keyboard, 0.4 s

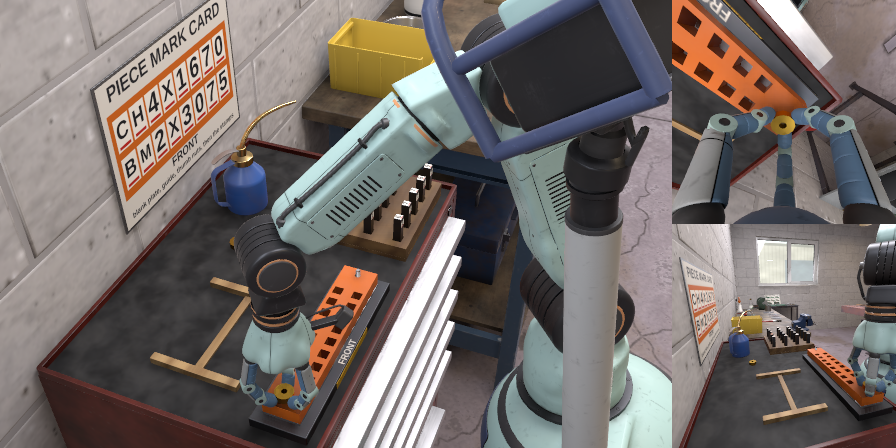R -90 869 694, 0 100 0, -18 0 -98, 21, tips 0 -20 146, 15 10 146, -15 10 147. Base. Camera 933, -1 64 77, 100 2 0

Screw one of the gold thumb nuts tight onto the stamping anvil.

> e51 x15 index 0 -1 0 middle 0 -1 0
